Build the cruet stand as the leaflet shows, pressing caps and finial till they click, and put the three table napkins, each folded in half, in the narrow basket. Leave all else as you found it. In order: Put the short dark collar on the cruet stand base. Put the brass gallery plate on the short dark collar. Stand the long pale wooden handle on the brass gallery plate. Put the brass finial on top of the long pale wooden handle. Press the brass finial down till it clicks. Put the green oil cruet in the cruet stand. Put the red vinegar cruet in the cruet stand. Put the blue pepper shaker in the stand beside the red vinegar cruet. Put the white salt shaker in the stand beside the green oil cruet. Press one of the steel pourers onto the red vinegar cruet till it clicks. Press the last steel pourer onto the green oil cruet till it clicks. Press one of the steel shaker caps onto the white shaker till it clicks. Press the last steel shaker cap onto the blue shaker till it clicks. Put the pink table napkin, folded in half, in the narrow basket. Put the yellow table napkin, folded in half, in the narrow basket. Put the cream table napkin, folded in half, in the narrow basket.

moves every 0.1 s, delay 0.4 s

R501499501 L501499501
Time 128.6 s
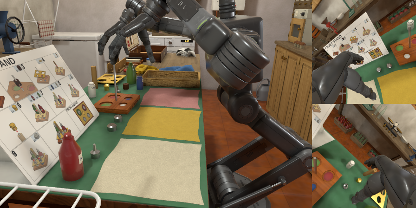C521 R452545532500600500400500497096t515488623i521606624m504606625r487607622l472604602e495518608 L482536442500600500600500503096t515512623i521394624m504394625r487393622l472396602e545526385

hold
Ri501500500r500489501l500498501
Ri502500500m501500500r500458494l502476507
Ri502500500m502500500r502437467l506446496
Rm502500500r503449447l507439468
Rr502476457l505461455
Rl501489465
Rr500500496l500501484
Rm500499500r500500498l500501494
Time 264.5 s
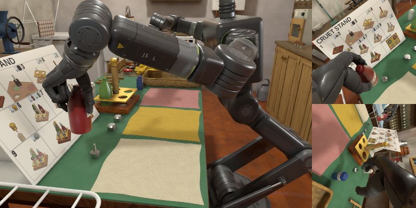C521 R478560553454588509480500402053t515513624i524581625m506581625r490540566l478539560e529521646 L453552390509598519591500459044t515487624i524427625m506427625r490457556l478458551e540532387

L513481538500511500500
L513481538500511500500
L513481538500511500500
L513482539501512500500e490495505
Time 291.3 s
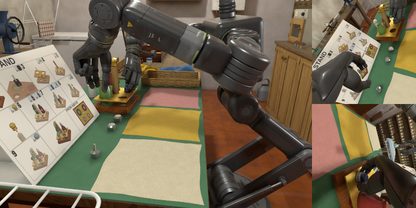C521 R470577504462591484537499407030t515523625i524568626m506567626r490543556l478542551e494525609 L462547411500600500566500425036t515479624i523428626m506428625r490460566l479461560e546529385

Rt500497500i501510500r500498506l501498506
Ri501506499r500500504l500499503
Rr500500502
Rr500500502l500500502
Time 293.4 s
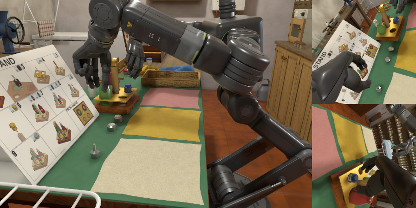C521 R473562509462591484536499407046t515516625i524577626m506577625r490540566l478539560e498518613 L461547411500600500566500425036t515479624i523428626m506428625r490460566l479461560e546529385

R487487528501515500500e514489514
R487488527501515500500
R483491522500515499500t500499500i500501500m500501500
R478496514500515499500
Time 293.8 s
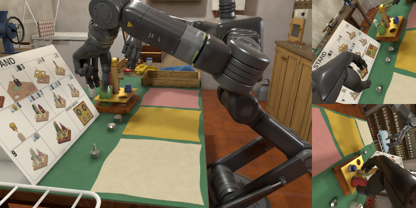C521 R470555520461592492519499402046t515516625i524577626m506577625r490540566l478539560e504514622 L461547411500600500566500425036t515479624i523428626m506428625r490460566l479461560e546529385

R472500507500515499500m500501500
R470503501500515499500
R469504500500515500500t500499500i500501500m500501500e489494484
R468504499500515500500
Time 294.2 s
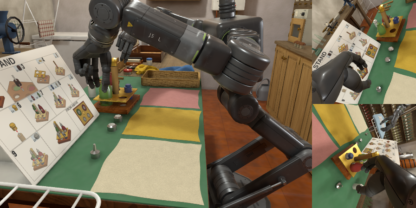C521 R463551531461592501496499400046t515516625i524577626m506577625r490540566l478539560e509511627 L462547411500600500566500425036t515479624i523428626m506428625r490460566l479461560e546529385

R468504499500515500500t500498500i500502500m500502500
R469505499500514499500
R470509497499512500500m500501500
R475514493499508500500
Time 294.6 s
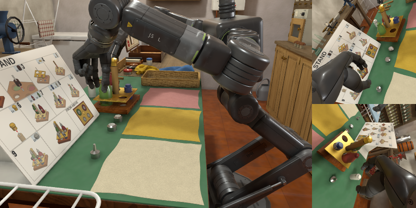C521 R450552533464593510473500404048t515515625i524578626m506579625r490540566l478539560e505509622 L461547411500600500566500425036t515479624i523428626m506428625r490460566l479461560e546529385

R479520489500505500500
R482524486e487509478
R486528486e489511481
R490530488
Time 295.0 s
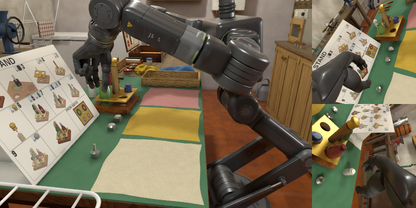C521 R436555532468593517454500411051t515514625i524580626m506580625r490540566l478539560e500509614 L461547411500600500566500425036t515479624i523428626m506428625r490460566l479461560e546529385

R494532493t500501500i500499500m500499500
R497529498
R500523500t500503500i500498500
R501516500t501508499i499496499m500497499r500500499l501501498
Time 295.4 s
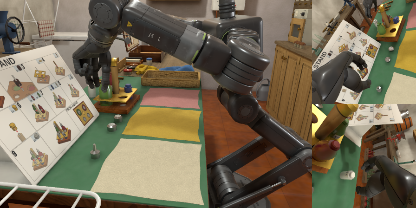C521 R427565526469593518450500414052t515514625i524580626m506580625r490540566l478539560e494513605 L461547411500600500566500425036t515479624i523428626m506428625r490460566l479461560e546529385

R502509500t500501500i500499500m500499500r500500501l501500500
Rt500498500r500500501
Rr500500501l500500501
Rt500498500
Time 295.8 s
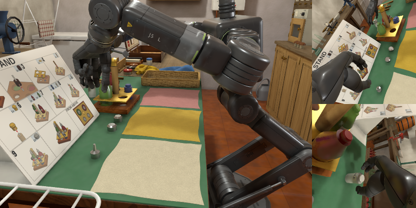C521 R425579524469593518450500414050t515515625i524579626m506579625r490540566l478539560e492520602 L461547411500600500566500425036t515479624i523428626m506428625r490460566l479461560e546529385

hold
R501499502t500503500i500498500m500499500
Rt501509499i499495499m500496499r500500498l500500499
R501499502t500505500i500495500m500495500r500500499
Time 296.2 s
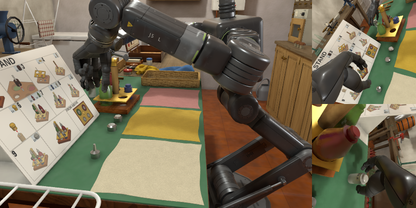C521 R425581523469593518450500414048t515516624i524578626m506578625r490540567l479539560e492522602 L461547411500600500566500425036t515479624i523428626m506428625r490460566l479461560e546529385

Rt500504500i500495500m500495500
Rt499503500i500496500m500496500r500500501
Rt500503500i500495500m500495500l500500501
Rt500504500i500495500m500496500
Rt500504500i500495500m500496500
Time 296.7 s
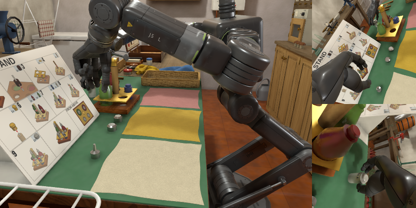C521 R425581524469593518450500414038t516521624i523574625m506575625r490540565l479539559e492522602 L461547411500600500566500425036t515479624i523428626m506428625r490460566l479461560e546529385

Rt500499500i500499500m500496500
Rm500495500
Rt500504499i500497499m500499500
Rt501513498i499494499m500498499r500500498l500500498
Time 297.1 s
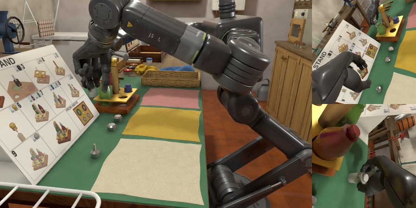C521 R425581524469593518450500414031t515523624i524569626m506569625r490540566l479539560e492522602 L461547411500600500566500425036t515479624i523428626m506428625r490460566l479461560e546529385

Rt501516497i499493499m500497499r500500497l501500497
Rt501514497m500496498
Ri499492498m500494498r500500497l501501497
Rr500500497
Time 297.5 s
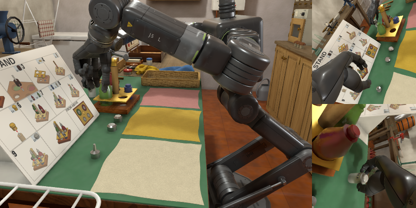C521 R425581524469593518450500414030t515522624i524568625m506567625r490540566l478539560e492522602 L461547411500600500566500425036t515479624i523428626m506428625r490460566l479461560e546529385

Rt501513497i499491498r500500497l500500498
Rt502514497r500500497l500500498
Rl500500498
R501497502t502515497r500501497l500501498
R501492502t502515496l500501498
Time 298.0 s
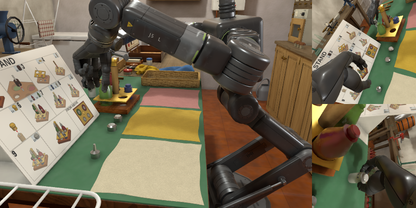C521 R425581524469593518450500414028t515525624i524567626m506567625r490540561l479540555e492522602 L461547411500600500566500425036t515479624i523428626m506428625r490460566l479461560e546529385

R500483502t501516496m500494497l500501498e501488499
R501474503i498491497r499501498
R501466504t502517496i498490497m499493497l500501499
R501462505
R504463507r500502499
